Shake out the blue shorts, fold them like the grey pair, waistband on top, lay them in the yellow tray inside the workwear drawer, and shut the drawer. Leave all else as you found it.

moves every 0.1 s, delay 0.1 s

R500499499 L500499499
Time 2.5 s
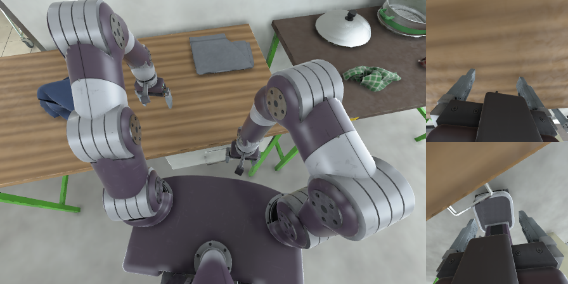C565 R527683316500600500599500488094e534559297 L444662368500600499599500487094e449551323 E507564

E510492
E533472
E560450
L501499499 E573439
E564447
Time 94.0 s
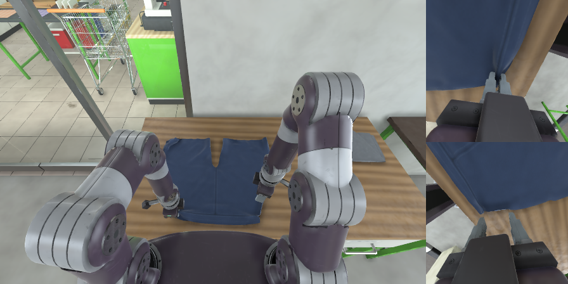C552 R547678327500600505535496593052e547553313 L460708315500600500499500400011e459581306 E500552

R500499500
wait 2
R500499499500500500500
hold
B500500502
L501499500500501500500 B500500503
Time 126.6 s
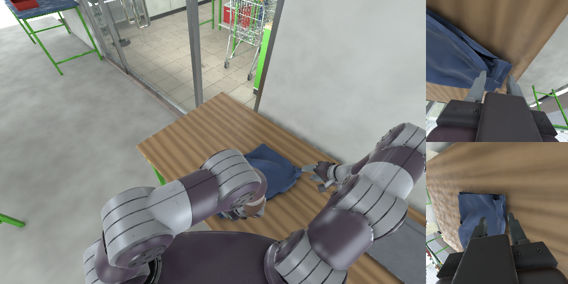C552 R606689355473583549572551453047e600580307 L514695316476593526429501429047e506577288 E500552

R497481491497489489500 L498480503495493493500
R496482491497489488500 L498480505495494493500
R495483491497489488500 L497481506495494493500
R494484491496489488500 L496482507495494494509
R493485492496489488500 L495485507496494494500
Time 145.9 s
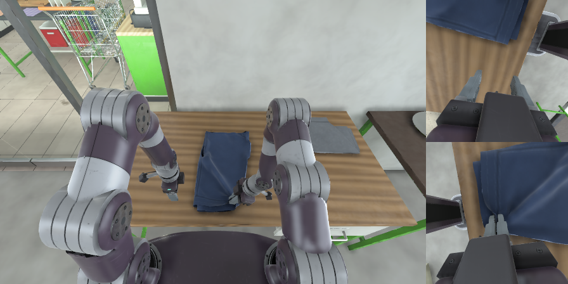C552 R521704328454589500500500600007e546583334 L462682329500600500500500400066e459557308 E500552

R505502498500500506500
L499500499
hold
R499499499
L500499499
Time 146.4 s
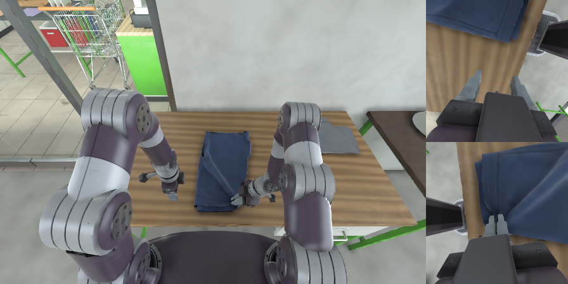C552 R523705328447585500500500600007e554587335 L462682329500600500500500400066e459557308 E500552

R500499499500500500540
R500499499500500500540
R500500499500500500540
R500500499500500500524
hold
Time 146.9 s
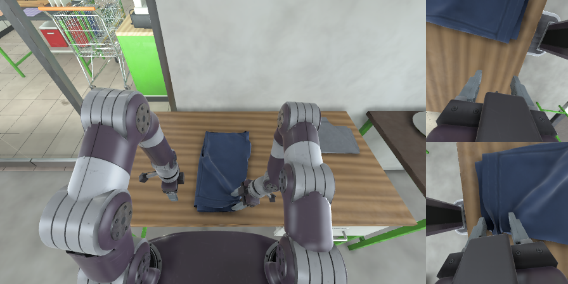C552 R522705328447585500500500600066e554587335 L462682329500600500500500400066e459557308 E500552

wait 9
R499499499
hold
hold
R501493499501500494500 L506503499500500500509
R503487499501500489509 L512506498
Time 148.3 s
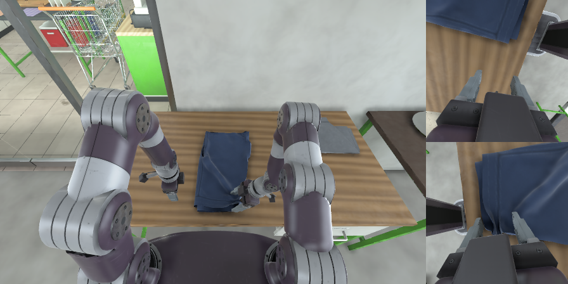C552 R522705328448586500500500600066e554587335 L462682329500600500500500400068e459557308 E500552

R503485499500500486500 L515508498
R503485499500500484500 L517509498
R502485499500500483500 L518509498
R500486498500500483500 L518509498
R497488498500500483500 L518509497
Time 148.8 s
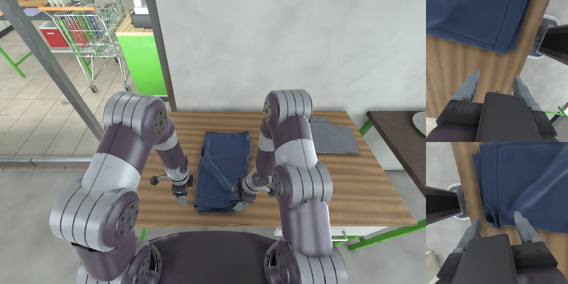C552 R524697328473596500501500600075e541574330 L471687329500600500500500400075e465561311 E500552

R495489499500499484500 L518509498
R494490500500499485500 L517509498
R494492500500500487500 L514507498
R495496498500500492500 L509504498
R498498498500500497500
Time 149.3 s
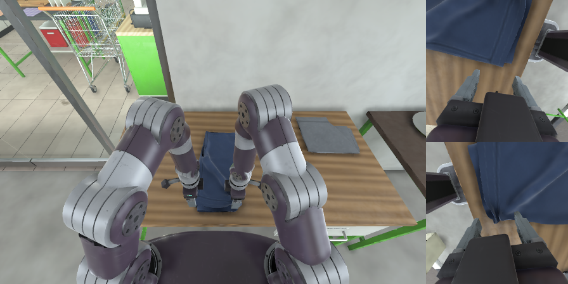C552 R521692328499600500500500600075e525566321 L479692328500600500500500400075e473566312 E500552

hold
hold
R497504499502500500510 L503504498502500500510
R493509498503500500500 L506508497503500500500
R492511496504500500500 L508511496504500500500
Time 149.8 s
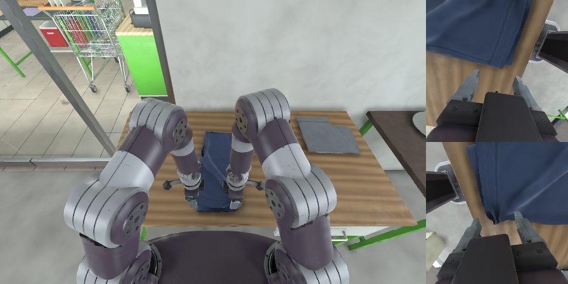C552 R520693328500600501500499600085e524566318 L480693327500600501500501400085e474567312 E500552

R492512496505500500500 L508513496505500500500
R493514496505500500500 L508514497505500500500
R494515496505500500500 L506515497505500500500
R496516497504500500500 L504516498505500500500
R499516498504500500500 L502516499505500500500
